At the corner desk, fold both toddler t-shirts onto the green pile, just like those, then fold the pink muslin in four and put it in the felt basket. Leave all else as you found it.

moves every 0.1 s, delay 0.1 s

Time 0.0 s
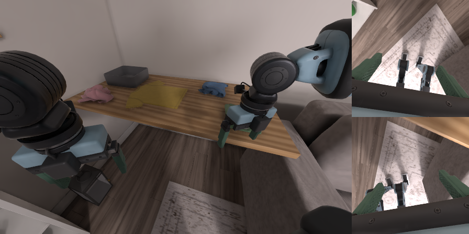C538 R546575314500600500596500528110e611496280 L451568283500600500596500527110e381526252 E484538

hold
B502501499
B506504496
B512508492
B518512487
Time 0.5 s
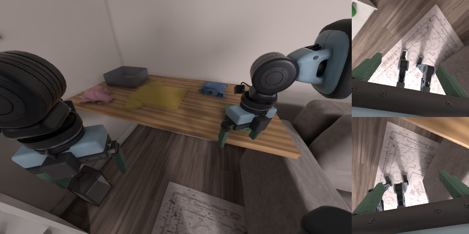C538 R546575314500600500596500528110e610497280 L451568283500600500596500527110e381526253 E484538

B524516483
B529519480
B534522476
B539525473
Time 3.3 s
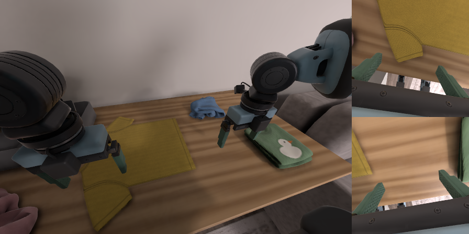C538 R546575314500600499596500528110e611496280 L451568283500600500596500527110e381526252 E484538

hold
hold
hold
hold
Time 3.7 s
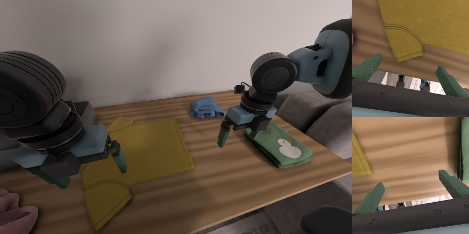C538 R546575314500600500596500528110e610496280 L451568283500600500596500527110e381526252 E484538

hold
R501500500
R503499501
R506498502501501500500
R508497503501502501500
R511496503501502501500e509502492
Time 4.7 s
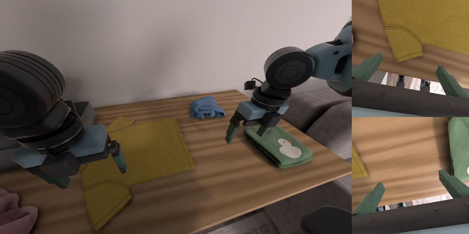C538 R554572316497600502597502524110e619499273 L451568283500600500596500527110e381526252 E484538

R521496503501503503500e518510485
R522496502501502503500e519512483
R522497500501502504500e520515482
R521499500501502504500e520519484
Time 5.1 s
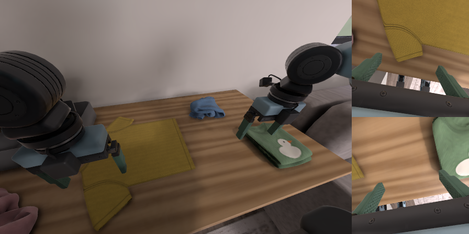C538 R562571317494600503598506521110e625503268 L451568283500600500596500527110e381526252 E484538

R519500499500501505500e519522485
R517503498500500506500e518525486
R514504498500499506500e517526487
R511506497499498507500e515529490
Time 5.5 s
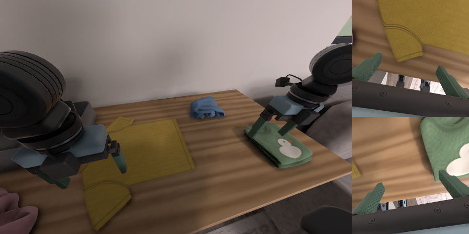C538 R570571317485599504597514519110e634513261 L451568283500600500596500527110e381526252 E484538

R507508497499496508500e513533493
R502509497499494508500e511535496
R497510497499493508500e507536501
R492511497500492508500e503536505
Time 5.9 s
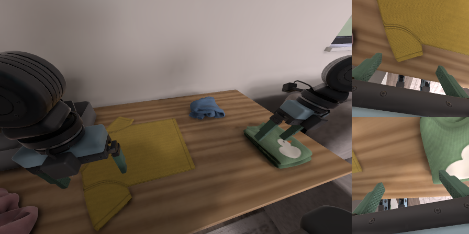C538 R573574316473596502594525525110e639527258 L451568283500600500596500527110e381526252 E484538

R487511498500490508500e501535508
R482510498500488508500e497537514
R478509498500486507500e493535519
R474506499502484506500e490532521
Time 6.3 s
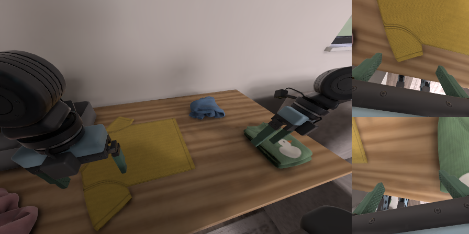C538 R568578315462592496585537538110e640543261 L451568283500600500596500527110e381526252 E484538

R470503499503483506500e485529526
R467503498502482505500e483524528
R466501498503481504500e479520530
R465498497504480503500e477515531
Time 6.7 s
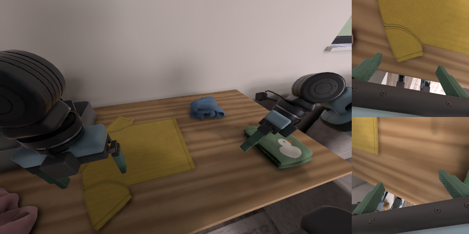C538 R553580314456589487567542561110e632557275 L451568283500600500596500527110e381526252 E484538

R465496496505480502500e475510531
R465494496506479501500e473505532
R466493495506479499500e472499532
R468493494507480498500e472495530
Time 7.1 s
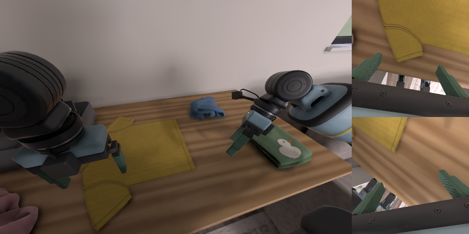C538 R540579312458589481546539580110e623560285 L451568283500600500596500527110e381526252 E484538

R470491493507480497500e471491528
R473491493507481496500e470488526
R476491494508482495500e472485523
R478492493508483495500e474483520
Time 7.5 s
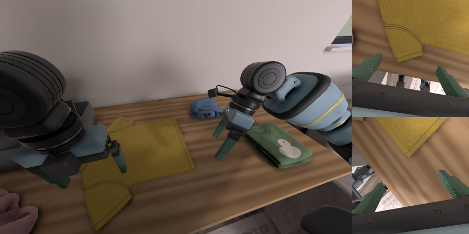C538 R527576310468593479521528594110e610557298 L451568283500600500596500527110e381526252 E484538

R480492493508484495500e473482518
R483492494508485494500e475481515
R485492495508487493500e477480513
R487493496507488493500e478481511
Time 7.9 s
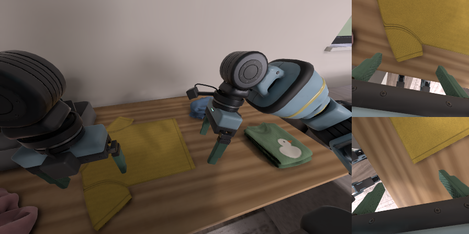C538 R518572307481597485499515599110e599549306 L451568283500600500596500527110e381526252 E484538

R489494496507489494500e482481508
R491494497506490495500e483483506
R493495497506492495500e484486505
R495496498505494495500e487488504
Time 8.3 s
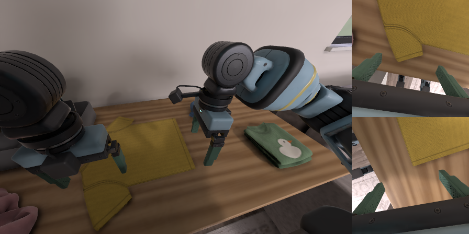C538 R513569305492599493483506598110e590540310 L451568283500600500596500527110e381526252 E484538

R496497498504495496500e490487502
R497497499503496497500e493489501
R497498499502497498500
R498499500501498499500
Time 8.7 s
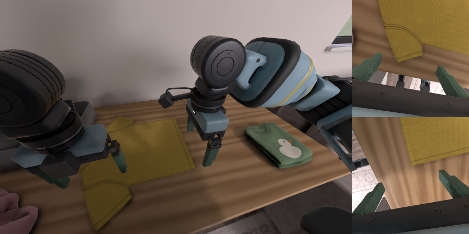C538 R511568305499600499475501597110e586535311 L451568283500600500596500527110e381526252 E484538

hold
hold
hold
R500505499500500500492e501497499 L501505497500506500492
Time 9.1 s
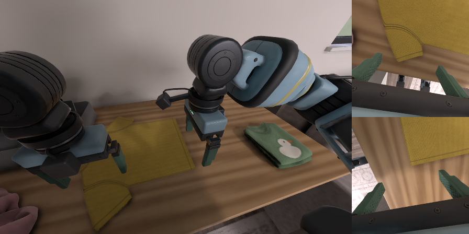C538 R511567305500600500474500596110e584535311 L451568283500600500596500527110e381526252 E484538

R500511499500500500485e502499499 L501511495500513500485
R500513500e502500499 L501513494500515500500
R499514500500500500492e502499499 L502513494500515500492
R499513500 L502512494500515500500
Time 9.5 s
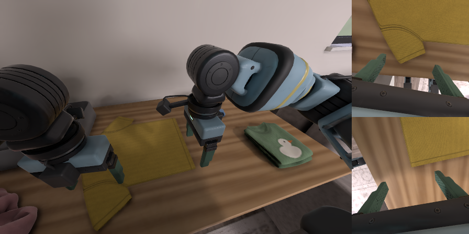C538 R511572304500600500474500596089e586534310 L451572281500600500600500510089e381529252 E484538

R500513500500500500493 L501513494500516500492
R500514500 L501513494500516500500
R499514500500500500492 L502513494500515500493
R499513500 L502513494500515500500
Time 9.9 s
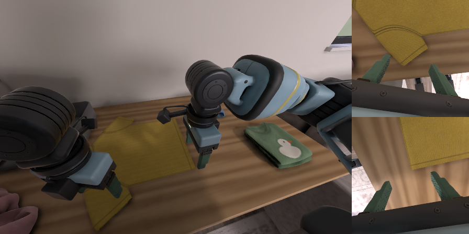C538 R511578304500600500474500596074e586536311 L452578278500600500599500486073e380533253 E484538

R499513500500500500493 L502513494500515500492
R500513499 L501513494500515500500
R500513500500500500492 L501513494500515500493
R499513500 L501512494500515500500
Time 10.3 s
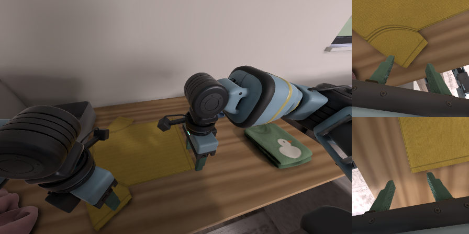C538 R510584304500600500474500596059e586540311 L452584276500600500593500464058e379537253 E484538

R499514500500500500493 L502512495500515500492
R499513500 L502513494500515500500
R500513500500500500492 L501513494500515500493
R500513500 L501513494500515500500
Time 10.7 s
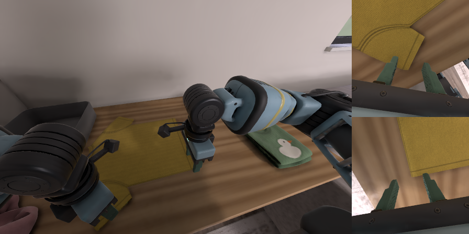C538 R510590304500600500474500596042e586544311 L453590273500600500581500441042e379542253 E484538

R500512500 L501512495500514500500e498505499
R500508500e500500500 L501507497500509500500e499501499
hold
hold
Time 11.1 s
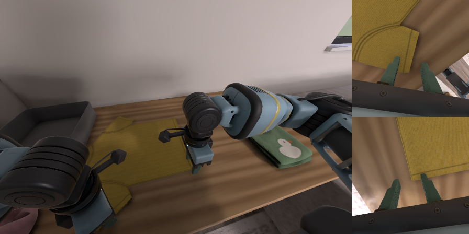C538 R510594304500600500474500596042e586545311 L453594272500600500572500431042e379543253 E484538

hold
R500503500 L500504499
R500507500 L500507499
R500509500 L500509500
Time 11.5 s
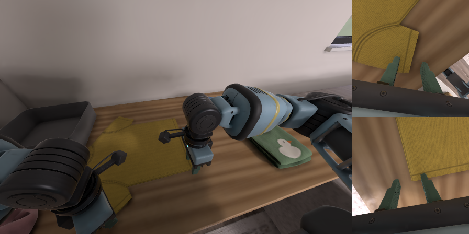C538 R510595304500600500474500596042e587545311 L453595272500600500572500431042e379543253 E484538

R500509500 L500508501
R500508500 L500508500
R500507500 L500508499
R500505500 L500505500
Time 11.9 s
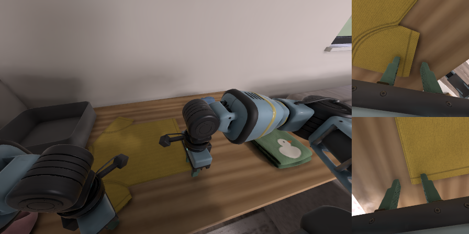C538 R510598304500600500474500596042e587547311 L453598272500600500572500431042e379546253 E484538

hold
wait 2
R500501500 L500501500
R500503500 L500503500
hold
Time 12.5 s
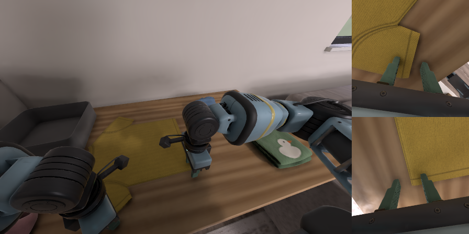C538 R510599304500600500474500596042e587548311 L453599272500600500572500431042e379546253 E484538

hold
hold
R500501501 L500502500
R500502501 L500503500
R500502500 L500503500
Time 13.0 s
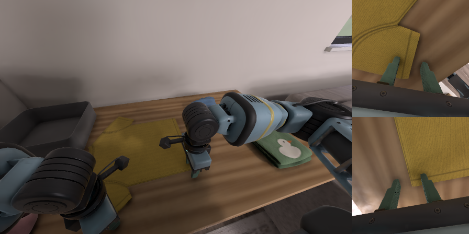C538 R510600304500600500474500596042e587548311 L453600272500600500572500431042e379547253 E484538

hold
hold
R500502500
R500503500500500500493 L500502500500500499493
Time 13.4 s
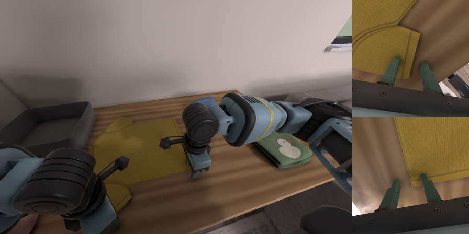C538 R510601304500600500474500596042e587549311 L453600272499600500572501431042e379547253 E484538

R499502501
R499500501500500500492 L499502500499500500492
R499500502 L499502501499500500500
R500500503500500500493 L498502502499500500493
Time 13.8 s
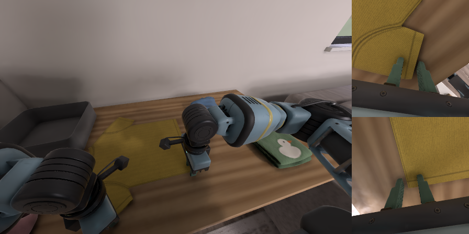C538 R510601304500600500474500596028e587549311 L453600272499600500572501431028e379547253 E484538

R499501504 L497502502
R499501504500500500490 L497503502500500499490
R499500504500500500490 L497503503500500499490
R499500503500500500497 L497502503499500500496
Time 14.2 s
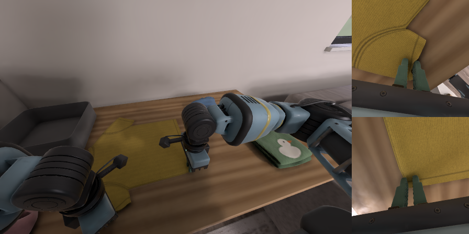C538 R510601306500600500473500596011e586549311 L452600273500600500572500431011e378547252 E484538

R499500504 L497503503
R499500503500500500495 L497503502500500500495
R499500502
R499501502 L498503501
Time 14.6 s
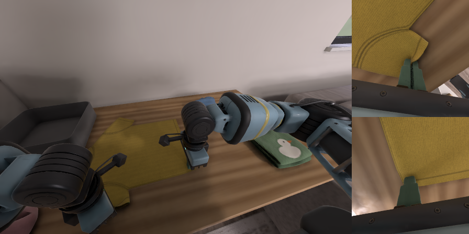C538 R509601307500600500474500596000e586549311 L451600274500600500572500431003e378547251 E484538

hold
hold
L499503501
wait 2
R501499496500500500514
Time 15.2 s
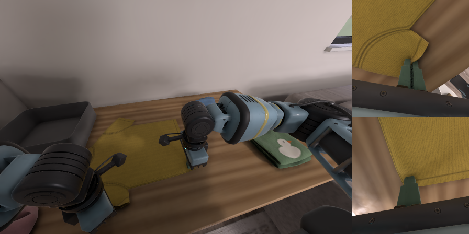C538 R509601307500600500474500596000e586549311 L451600274500600500572500431003e377547251 E484538

R503498493500500500528
R503498493
R503499494500500500540
R502499495500500500540
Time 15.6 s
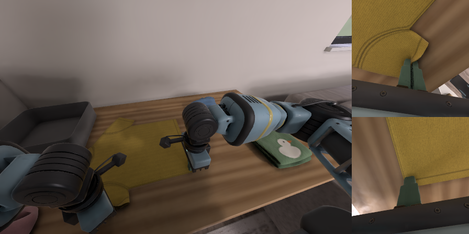C538 R510601305500600500473500596005e587549311 L451600274500600500572500431003e377547251 E484538

R501500497500500500530
R500501499
R500502500
R500504500
